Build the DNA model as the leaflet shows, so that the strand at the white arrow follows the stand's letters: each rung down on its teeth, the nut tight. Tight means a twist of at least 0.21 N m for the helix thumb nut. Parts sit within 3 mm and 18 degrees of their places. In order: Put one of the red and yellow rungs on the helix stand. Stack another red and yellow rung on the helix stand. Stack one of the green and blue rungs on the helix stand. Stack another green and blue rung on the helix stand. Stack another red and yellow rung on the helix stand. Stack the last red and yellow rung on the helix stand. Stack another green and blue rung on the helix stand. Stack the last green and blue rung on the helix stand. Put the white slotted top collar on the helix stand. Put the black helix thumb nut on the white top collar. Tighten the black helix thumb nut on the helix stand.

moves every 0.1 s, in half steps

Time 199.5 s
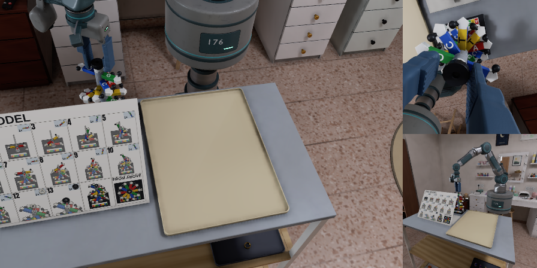C554 R440682432500600500403500524040e489568498

R498498488500404500500
R504496485500386500500
R507496484500382500500
R510496486498382499500
R515498490498382499500
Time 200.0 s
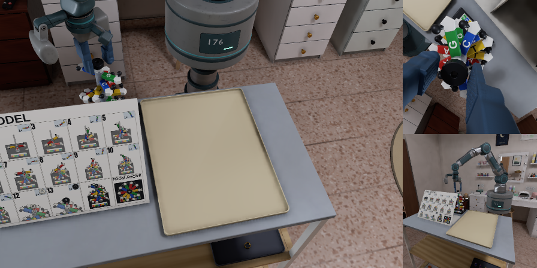C554 R441681428500600500424501435040e489570496

R517498493498384499500
R519496496500384500500
R520496500500382500500
R521498504500382500500
R520498508500384498500
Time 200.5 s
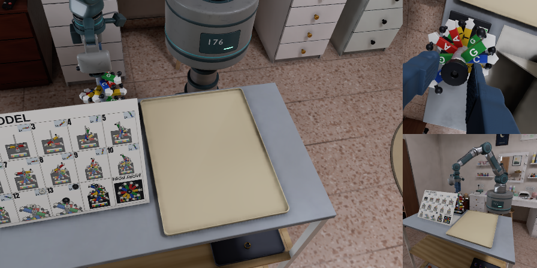C554 R446682427500600501534501406040e492569495

R518496511500384498500
R515496514500382500500
R512496517498382499500
R509498521499384498500
R505496520500384500500
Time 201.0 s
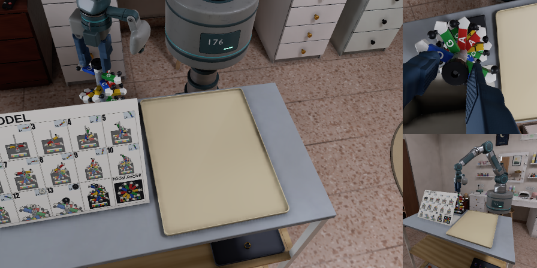C554 R449682431500600499599500487040e494567498

R503496520502382500500
R498498520502382500500
R492498521500384500500
R489496519500384500500
R486496515500382500500
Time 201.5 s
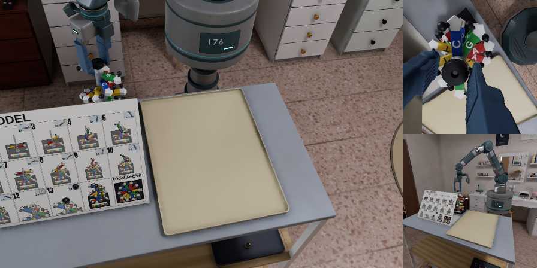C554 R447681435500600500566500575040e493565501

R487498509500382500500
R484498504500384500500
R484496502500388500500
R488498501500412502500
R494498497500442502485
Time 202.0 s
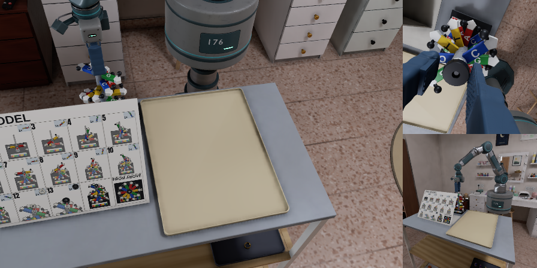C554 R443682435500600500466500594040e491566501

R501496496500470500500
R503496499
hold
hold
hold
R503498504499508502495
